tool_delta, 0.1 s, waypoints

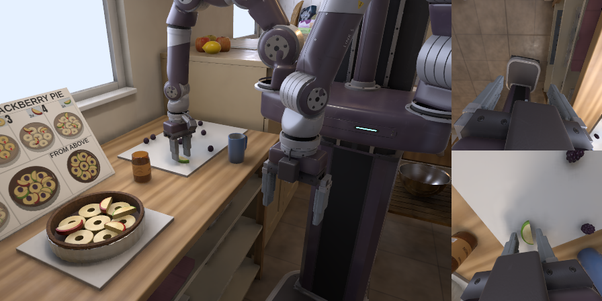R -148 465 979, 0 100 0, 70 0 71, 38. L 131 359 522, 0 100 0, -81 0 59, 94. Base. Camera 502, 0 42 91, 100 0 0

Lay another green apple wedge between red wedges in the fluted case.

R501500510500500500500 L500500500500500500500 B500500501
